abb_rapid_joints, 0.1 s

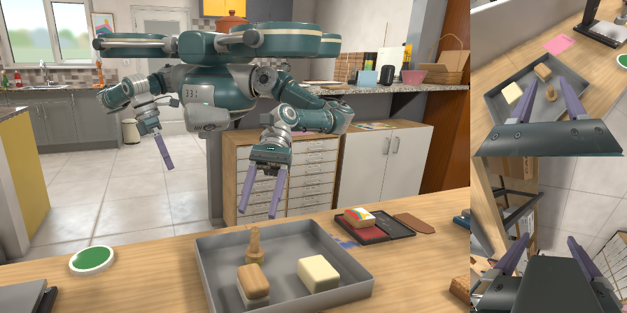R joints 73 21 -68 101 -93 91 -61, 303 10 101, -10 32 -94, -68 -71 -17, 80. L joints 16 68 -18 115 -145 56 45, 456 356 117, 80 11 -59, 13 -99 -1, 46. Torso joints 574. Camera 891 540 379, -84 -45 -32, -47 88 0
T_ROB_R: MoveAbsJ [72.9,20.9,-68.3,100.8,-93.3,90.9,-61.2], vmax, fine, tool0;
T_ROB_R: g_MoveTo 80.0;
T_ROB_L: MoveAbsJ [16.1,68.4,-17.5,114.5,-144.7,56.4,45.2], vmax, fine, tool0;
T_ROB_L: g_MoveTo 45.8;
Set_torso [573.6];

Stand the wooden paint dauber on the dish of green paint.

T_ROB_L: MoveAbsJ [17.2,66.5,-18.5,113.5,-146.0,56.7,44.6], vmax, fine, tool0;
